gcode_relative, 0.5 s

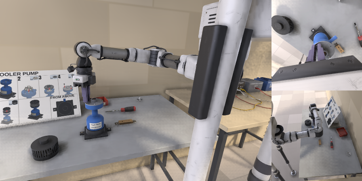R 589 378 183, 0 0 -100, 83 -56 0, 8. Base. Camera -93 407 441, 88 -36 -31, -36 -93 4

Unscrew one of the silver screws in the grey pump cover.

G91 G1 X0.0 Y0.0 Z0.0 A0.0 B0.1 C16.9 S11.8
